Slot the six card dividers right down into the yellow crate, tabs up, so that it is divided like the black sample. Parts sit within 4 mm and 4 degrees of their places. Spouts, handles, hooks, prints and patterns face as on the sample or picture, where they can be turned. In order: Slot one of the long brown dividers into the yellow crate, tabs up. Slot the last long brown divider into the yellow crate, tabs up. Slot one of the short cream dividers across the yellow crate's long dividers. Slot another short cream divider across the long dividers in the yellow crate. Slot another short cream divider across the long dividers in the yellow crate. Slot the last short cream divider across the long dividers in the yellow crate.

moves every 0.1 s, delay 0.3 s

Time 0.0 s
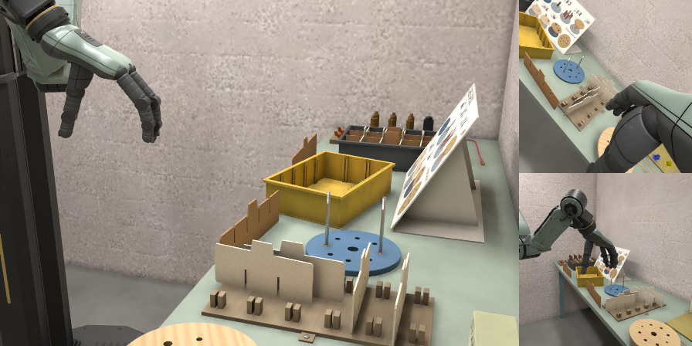C519 R443555471500600500600500498115t519487648i527625649m505626650r484626645e401541540

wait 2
Ri501500500m501500500r500488501
Ri502500500m502500500r500451492
Ri503500500m502500500r502430465
Rm502500500r503442438
Rr503474446
Rr501495471
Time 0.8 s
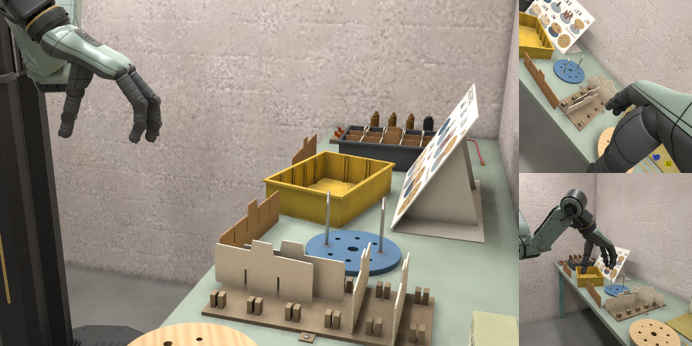C519 R443555471500600500600500498115t519487648i529625649m507626650r483590643e401541540

hold
Ri500499500
R504503505t500504501i500494501m500496500r500500499
R509507511t500507501i500491501m500493500
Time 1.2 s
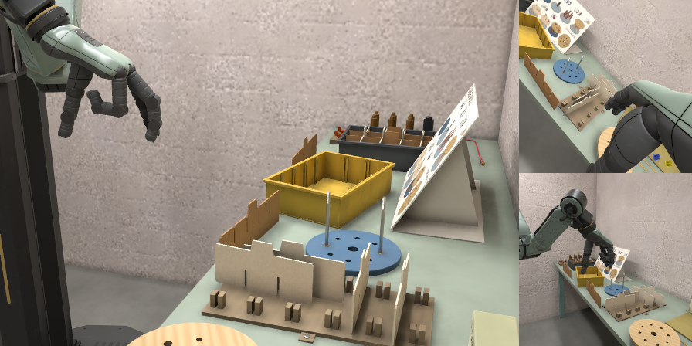C519 R443555471500600500600500498115t519487647i530625649m508626650r486548581e401541540

R518514520500502500500t500510501i500489500m500490500
R526520530500503499500t500510500i500490500m500490500
R530523536500505499500t500510500i500490500m500489500
R532524537500507499500t500510500i500490500m500489500
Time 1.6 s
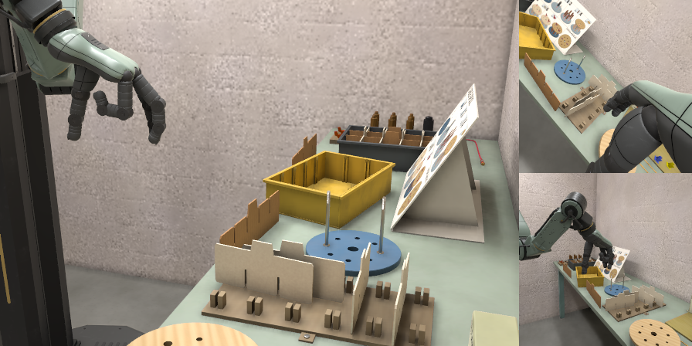C519 R445557474500600500600500497107t520493649i530617650m508620650r487548580e402542542

R532525537500508498500t500510500i500489500m500489500
R532526537500508498500t500511500i500489500m500489500
R532525537500508498500t500511500i500489500m500489500
R532525538499508498500t500510500i500490500m500489500
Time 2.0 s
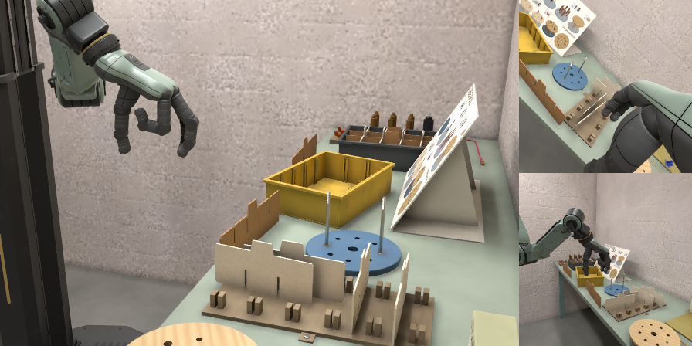C519 R459568490501600500599499488080t520505649i530603650m508606650r487548580e405552557

R532525538499508498500t500510500i500490500m500490500
R531525538500508498500t500509500i500489500m500490500
R531525537500508498500t500510500m500489500
R532526537499508498500t500510500i500494500m500493500
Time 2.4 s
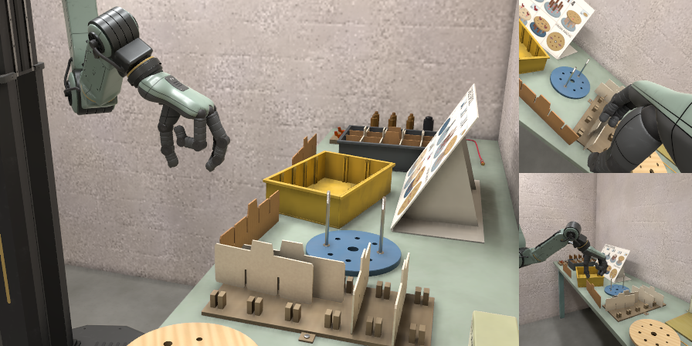C519 R473579506503600499597497476053t520519649i530589650m508592650r487548580e405560576

R532525536499507498500t500509500i500496500m500495500
R531524535500505498500t500504500m500496500
R526520530500503499500t500500499m500499500
R519515522t500506499i500496499m500496499r500500499
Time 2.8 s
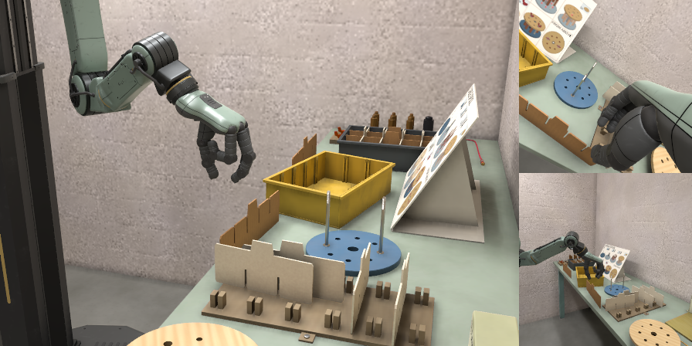C519 R487590523505600498593494464030t520531649i530579650m508581650r487548580e403563591

R511509513t500501500i501500500m500499500r500501500
R504504505500500499500t500503499i500499499m500498499r500500499
Rt500499500i500502500m500501500r500500501
hold
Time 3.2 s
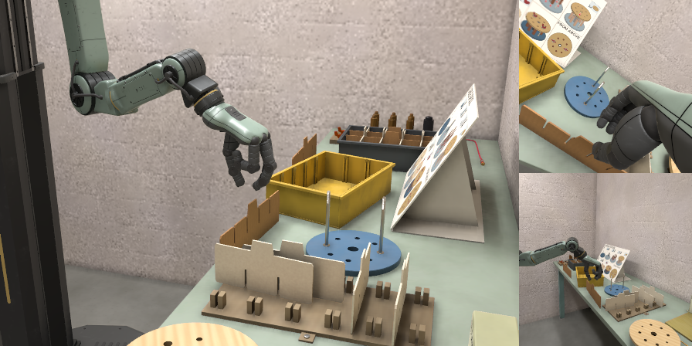C519 R497598535505600497592494460021t520536648i530576650m508577650r487548579e401564598

hold
R501505499
R501513499
R501520500
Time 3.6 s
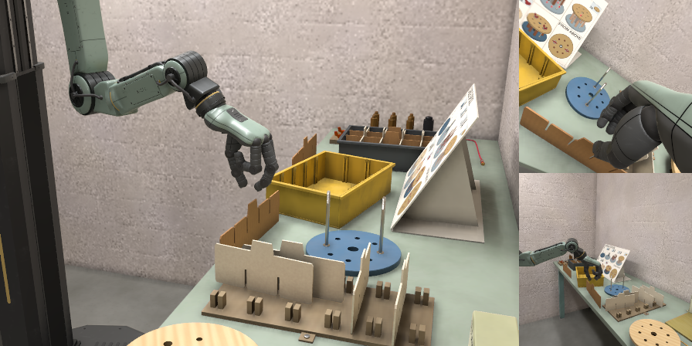C519 R497598535506600497591493460022t520535648i530577650m508577649r487548580e400564598

R500524500t500499500i500501500
R500524500t500502500i500497500m500497500
R500521500t500504500i500496500m500496500
R500513501i500496500m500496500
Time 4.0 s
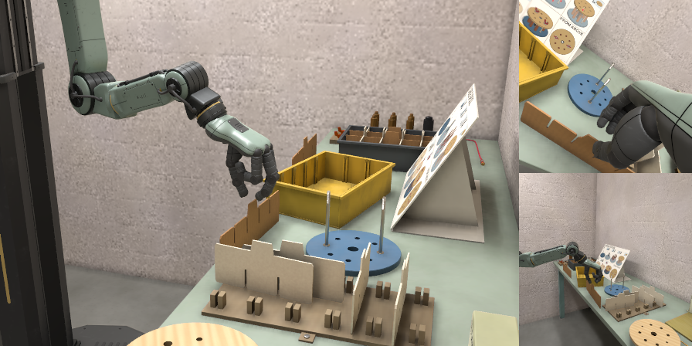C519 R497605535506600497592493460023t520535648i530577650m508577649r487549580e400564599

R500505501i500496500m500496500
Rt500503500i500496500m500496500
Ri500496500m500496500
Rt500503500i500495500m500496500
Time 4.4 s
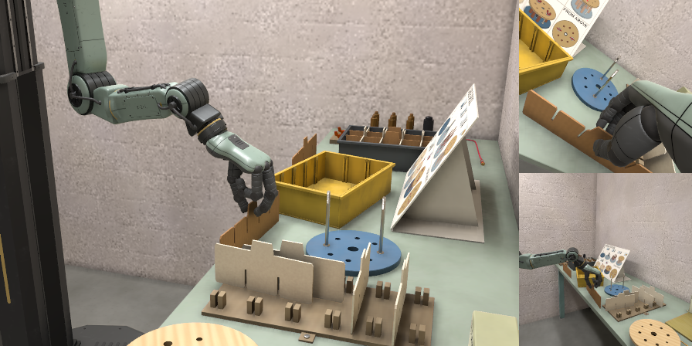C519 R498613535506600497592493460015t520539648i531573650m508573649r487549580e399564599

Rt499503500i500496500m500496500
Ri500495500m500496500
Rt500503500i500495500m500496500
Rt500503500i500495500m500496500
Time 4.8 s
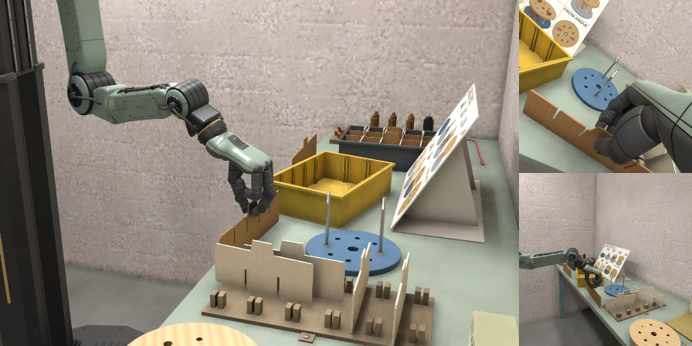C519 R498613535506600497592493460007t520542648i531568650m508568650r487549580e399564600

Rt500503500i500497500
R500495500t500502499i500499499m500500499r500500499
R500487500t501506498i499498498m500499498r500500496
R501474500t501508497i499497498m500498498
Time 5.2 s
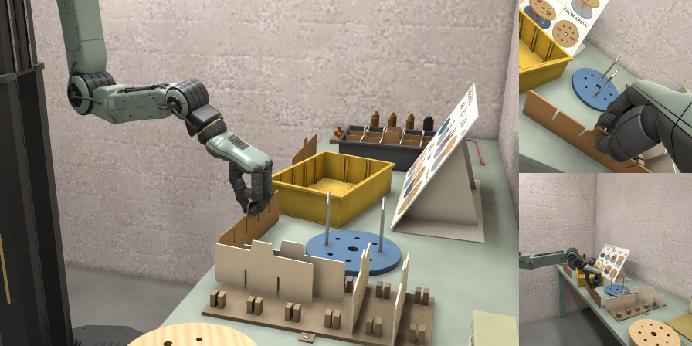C519 R498612535506600497592493460001t519544649i531563650m508564650r487549580e399564600

R502461502t501507498m500496499r500500496
R507456508i499496499r500500497
R513458515r500500497
R521465522r500500497
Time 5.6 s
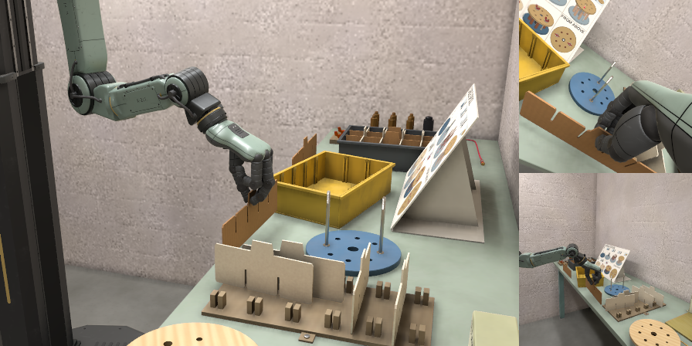C519 R498604535507600497591493460000t519545648i531563649m508564649r487549576e399564599

R527472529r500501497
R532480534500501500500
R533487536500502500500r500501497
R534492537499503500500
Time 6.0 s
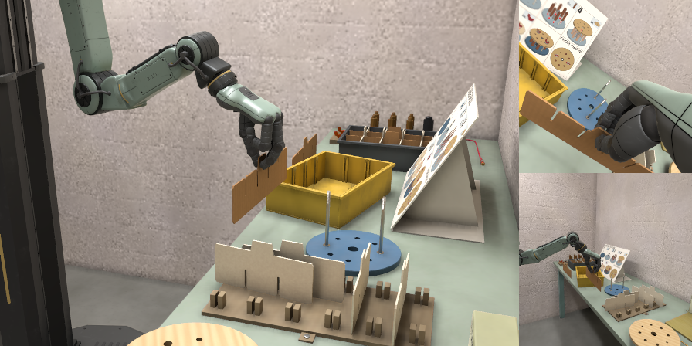C519 R504587543506600497591493460000t519545648i531563650m508563650r487549572e404564597

R534497538499504501500r500501497
R534499538499504501500
R534499537499504500500
R534500538499504500500
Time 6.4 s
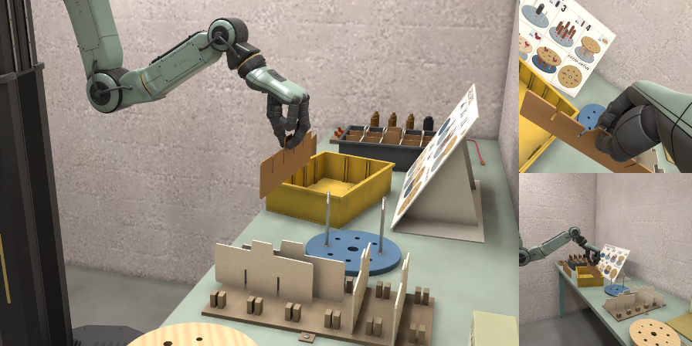C519 R519582559506600495590493457000t519545648i531563650m508563650r487550569e412563598

R534500538499503501500
R534500538499503501500
R534501537499504500500
R533503536499504500500
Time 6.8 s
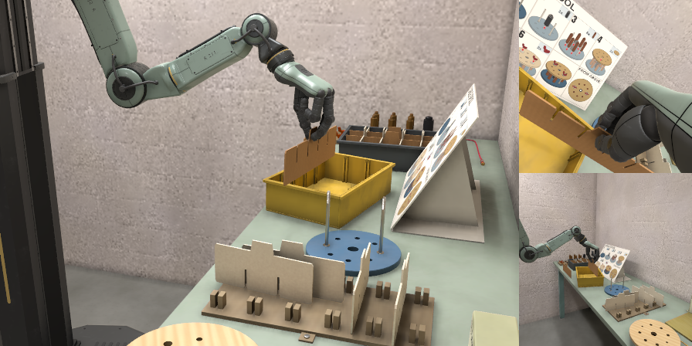C519 R534582576504600493587493451000t519545648i531563650m508563650r487551568e422560601

R531505535
R525508528500501500500
R516511518
R508509509
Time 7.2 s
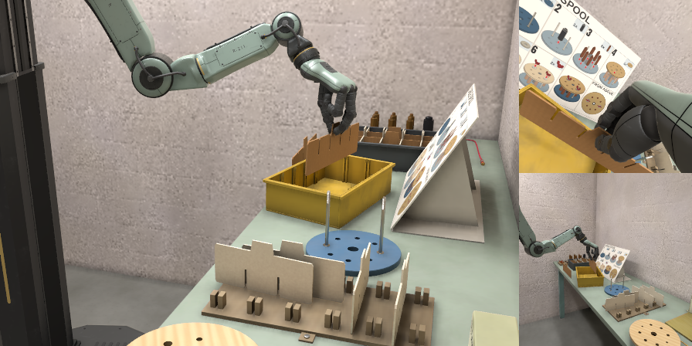C519 R548583592502600491584494446000t519545648i531563650m508563650r487551568e436555606

hold
hold
hold
hold
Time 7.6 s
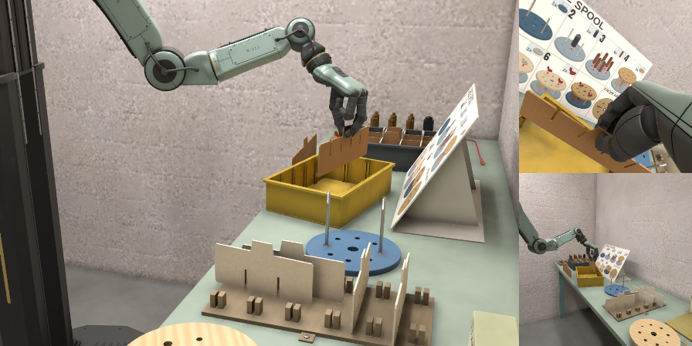C519 R555587600501600491584494446000t519545648i531563650m508563650r487551568e442551610

R498502498499502499500
R497503496498503499500
R498504497498502499500
R499505498
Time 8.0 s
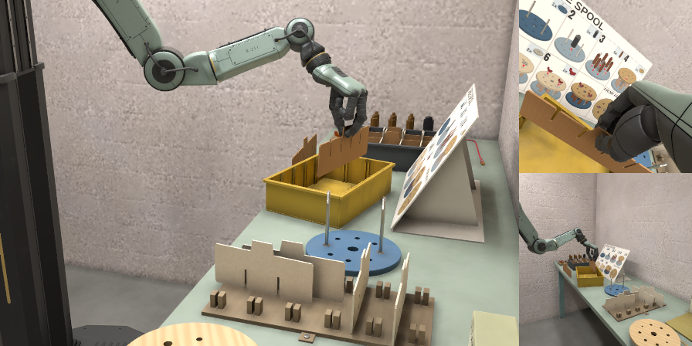C519 R554587599502600491584493446000t519545648i531563650m508563650r487551568e442551610

R499509499
R500512500
R501510502
R502506503i500498499m499497498r500501500
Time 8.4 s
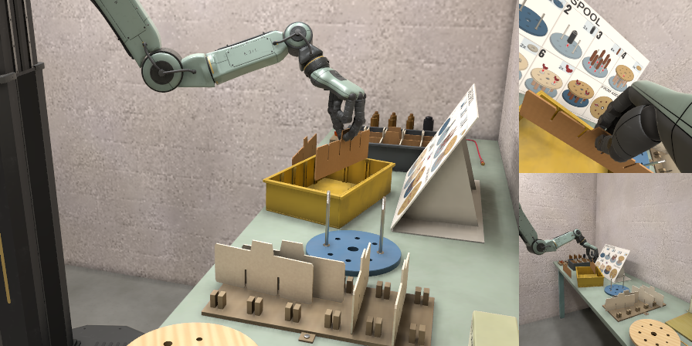C519 R554589598503599489582491444000t519545648i531563650m508563650r487551568e441552610

R501504501502500499500
R498506498503500498500
R497509496503500497500
R497509496503500498500
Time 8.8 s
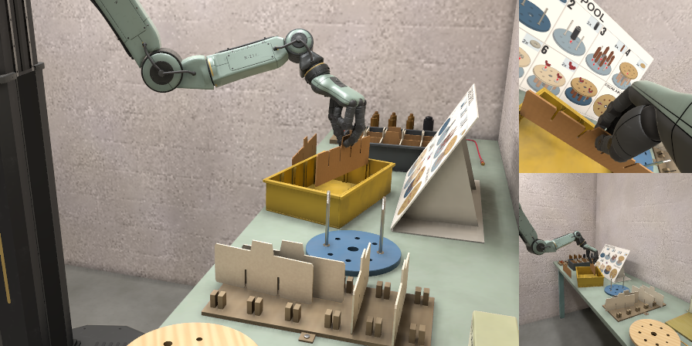C519 R554593599503599489582491444000t519545648i531563650m508563649r487551568e440552610

R498505497
hold
hold
R500509501
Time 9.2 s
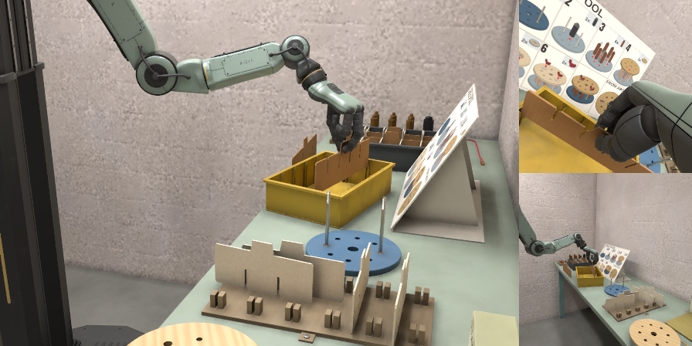C519 R553597597506600494582492443000t519545648i531563650m507564649r486552568e438554609

R500519501501500499500
R499527500
R500530500
R500525500
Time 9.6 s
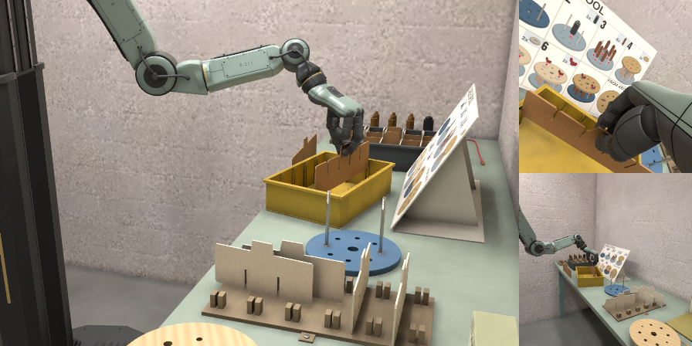C519 R553600598506600494582492443000t519545648i531563650m507564649r486552568e437554609

R500517500
R500509500
hold
hold
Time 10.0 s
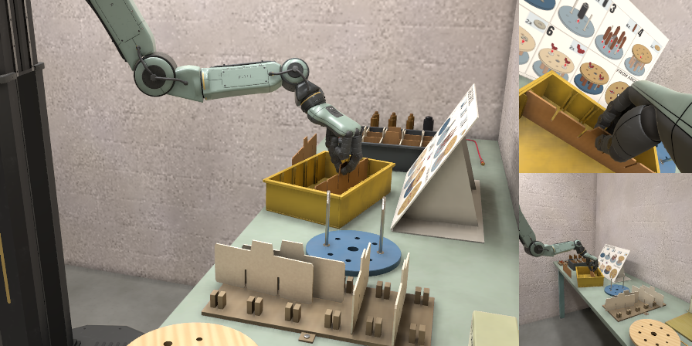C519 R553611598506600495582492443000t519545648i531563650m507564649r486552568e436554609

hold
R499502500t501505498m500498499
R499501500t500502500i500499500m500499500
R499500500t500499500i500501500m500501500
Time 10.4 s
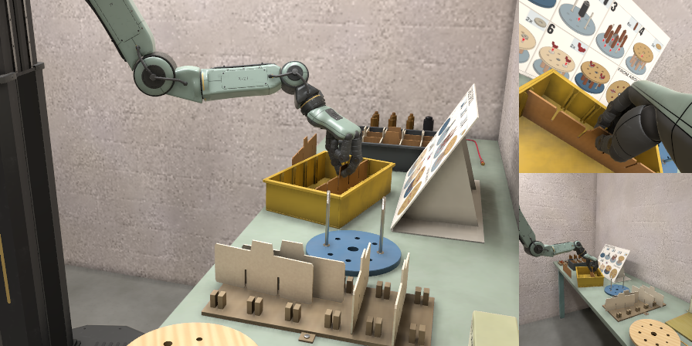C519 R553612598507600494582491443000t519545648i531563650m507563649r486552568e436554609

R500498500
R500491500t500499500i500501500m500501500
R500483501t500499500i500501500m500501500
R498478505t500497500i500503500m500503500
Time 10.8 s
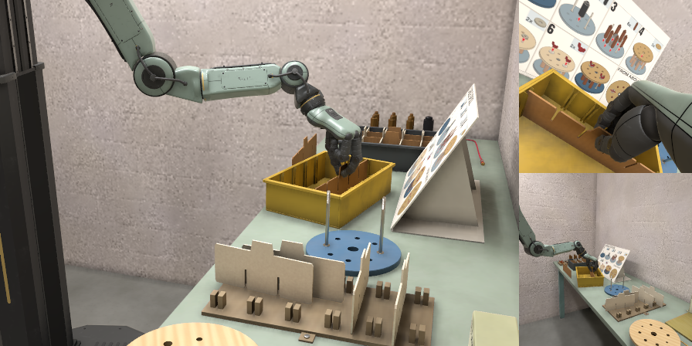C519 R553612598507600494582491443001t519544648i531564650m508565649r486552568e436555609

R496476512t500493500i500509500m500508500r500499503
R493479525500499501500t500494500i500509500m500508500r500497507
R490485537500498501500t500497500r500497508
R487490544500496500500r500499507
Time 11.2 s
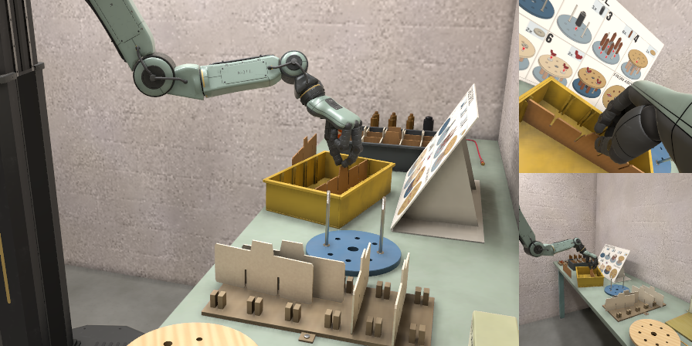C519 R553606598507600495582491443004t519543648i531565650m508566649r486552568e436555609

R486494546500494500500r500500505
R486497547501493501500m501501500
R487499547501492501500r500500502
R486501547501492501500
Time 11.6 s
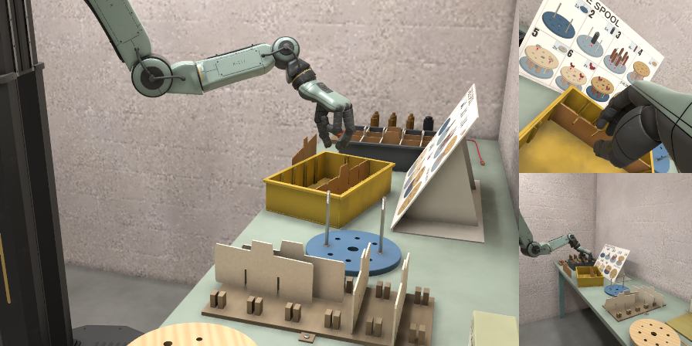C519 R548598616507600495584491447018t519537648i531574650m508574649r487549577e433556613

R486501547501492501500
R487500547501491501500
R487500547501491500500
R487501545501493500500
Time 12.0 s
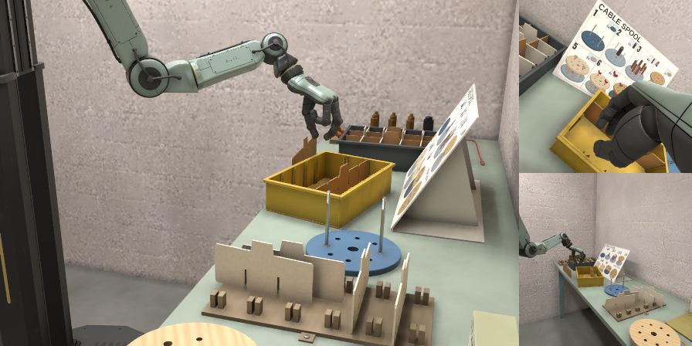C519 R541598637507600496590492457018t519537648i531574650m508575649r487549580e429557618

R488501542501495501500
R491500532501497501500
R494500521501498500500
R497500510
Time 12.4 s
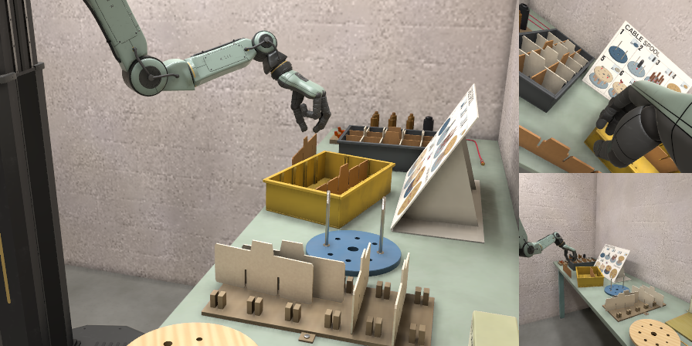C519 R535598657507600497594493468018t519537648i531574650m509575649r487549580e426557623

R499500503
hold
hold
R501507506
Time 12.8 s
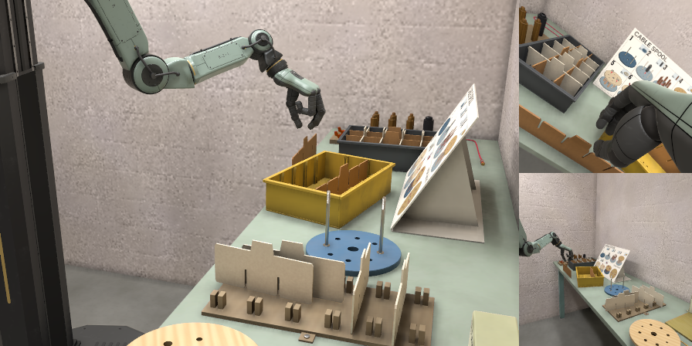C519 R533598665507600498595493470018t519537648i531574650m509575649r487549580e426557627

R502514511
R503521510
R502525506i500499500m500499500
R500524502t500504500i500496500m500496500
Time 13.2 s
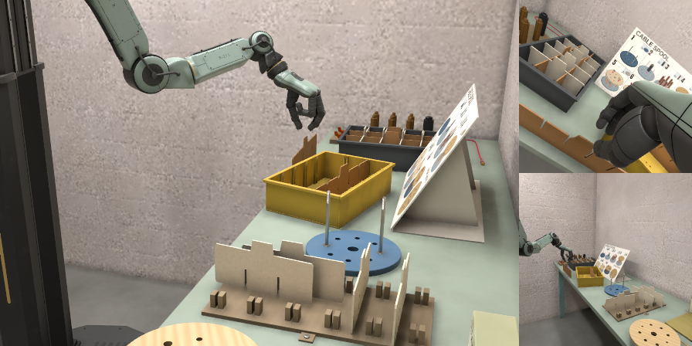C519 R533600667507600498595493470018t519537648i531574650m509575649r487549580e426556627

R500519500
R500510499i499495500m500496500
Rt500503500i499495500m500496500
Ri500495500m500496500
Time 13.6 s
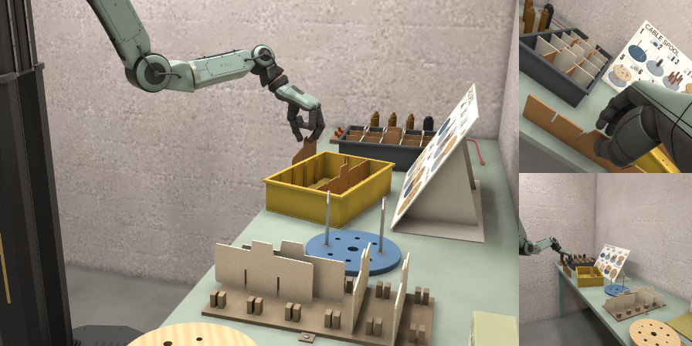C519 R534610669506600498595493470014t519539648i531572650m509572649r487549580e427556629

Rt500503500i500495500m500496500
Rt500503500i500495500m500496500
Rt500503500m500495500
Rt500499500i500499499m499500500
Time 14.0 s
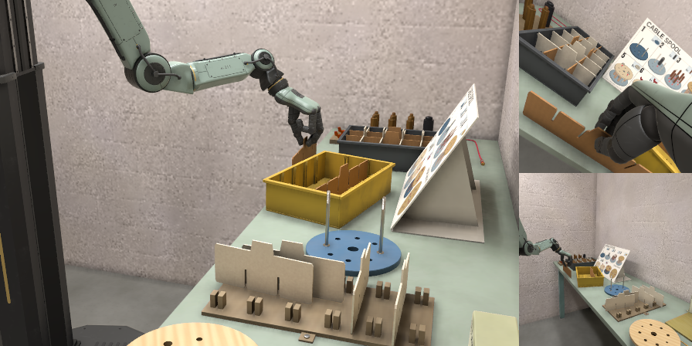C519 R534612669507600498595493470006t519542648i531567650m509568649r487549580e427556628

Rt501503499i499498499m499500499r500500499
R500499500t501508497i499497498m499498498r500500496
R500492500t501508498
R500482500i499496499r500500496
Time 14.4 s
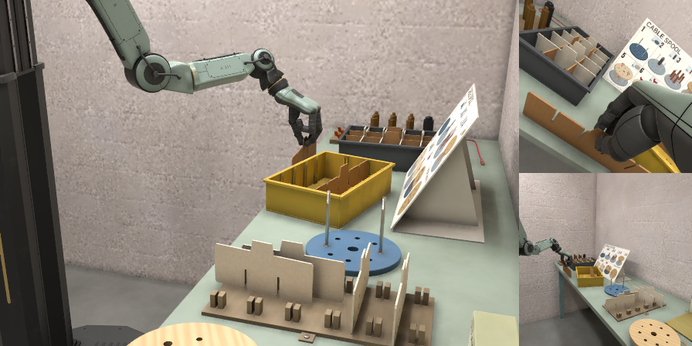C519 R534612669507600498595493470001t519543649i531563650m508564650r487549580e427556628

R500468499r500500497
R500459495r500500497
R502457486m500497499r500501497
R503460477r500501497
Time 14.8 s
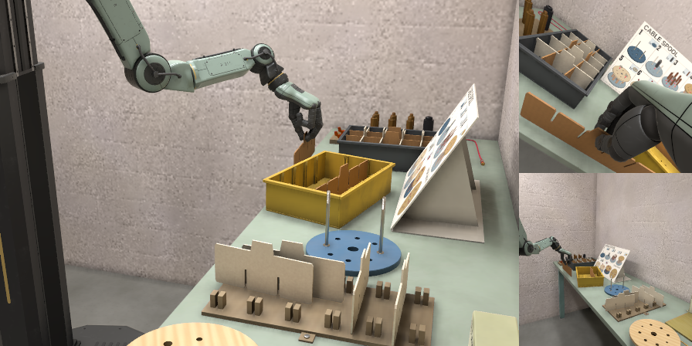C519 R534607669507600498595493470000t520545648i530563650m508564649r487549575e427556628

R504467466499501501500
R504475459499502501500r500501497
R504483455499505501500
R505489452498507501500
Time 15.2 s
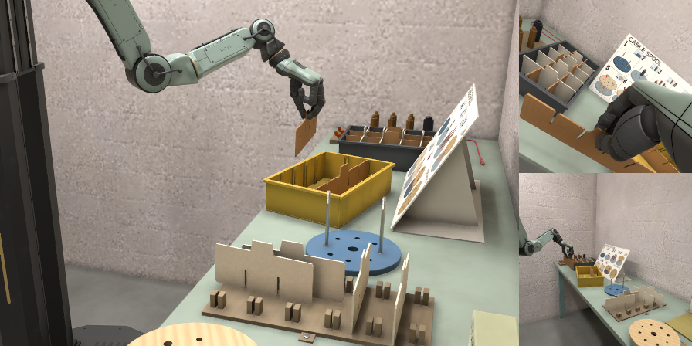C519 R535588661507600498595493470000t519545648i530563650m508564649r487550571e428556627

R505494451498509501500t500507498m500497499r500501498
R505498451498510501500
R506500451498509501500
R505501451498509501500
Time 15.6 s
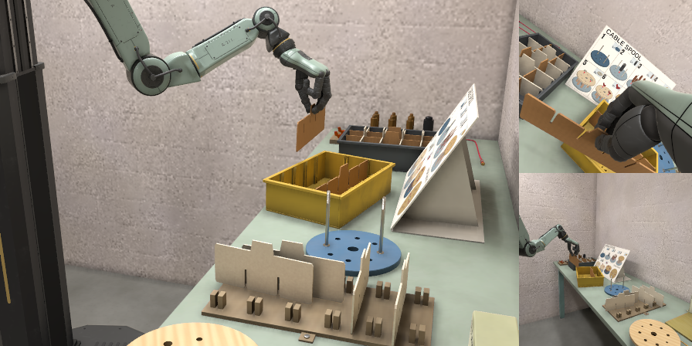C519 R537582641505600496592494462000t519545648i530563650m508564649r487551568e429557621

R505504453498509501500
R504507457498507501500
R503510469498504500500
R502511483499502500500
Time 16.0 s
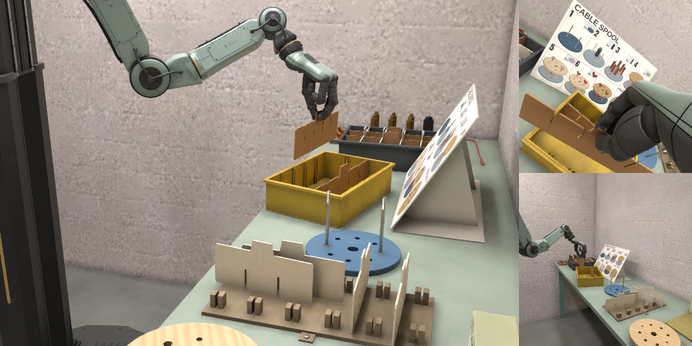C519 R539582622503600494587494451000t519545648i530563650m508564649r486551567e431557616

R500507493
R500502499
hold
hold
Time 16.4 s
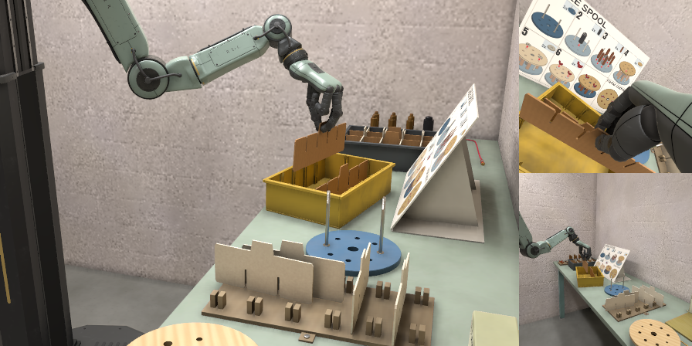C519 R541586607501600492583495445000t519545648i530563650m508564649r486551567e431557612

R500501500499502499500
R500503500498504498500
R500504501
R500505500499501499500
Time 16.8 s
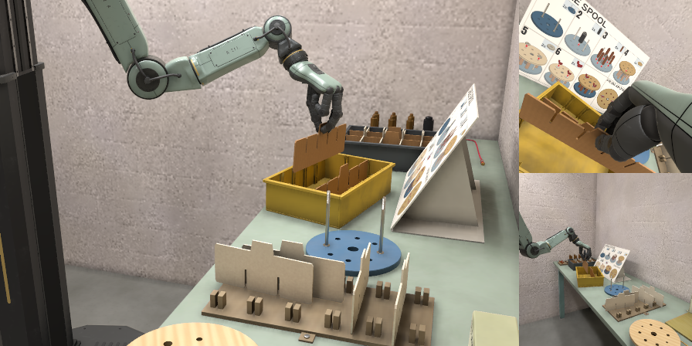C519 R541586607502600492583494445000t519545648i530563650m508564649r486551567e431557612

R500509500
R500512500
R501509501
R502506502501500499500
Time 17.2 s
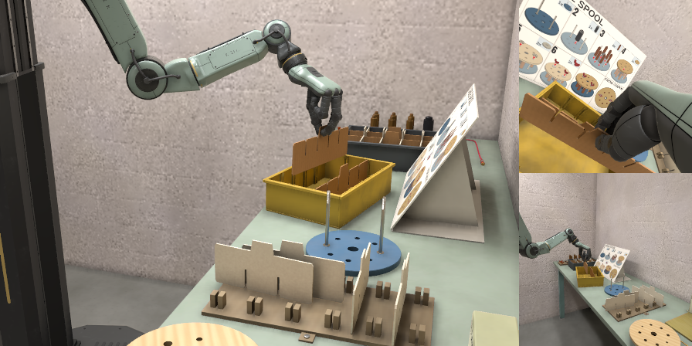C519 R541589607504599490581491442000t519545648i530563650m508564649r486551567e430557613

R501505501502500499500
R498506498503500498500
R497508496503500498500i500497499m500496498
R497509496503500498500
